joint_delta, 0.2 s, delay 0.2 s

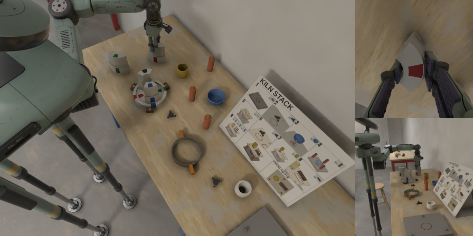R joints -60 108 84 107 -109 -90 -155, 695 38 918, 0 0 -100, -95 -30 0, 36. Torso joints 618. Base. Camera 20 -612 1788, 41 30 -86, 62 -79 1

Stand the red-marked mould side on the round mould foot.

R499506490495492492502464 B500500500
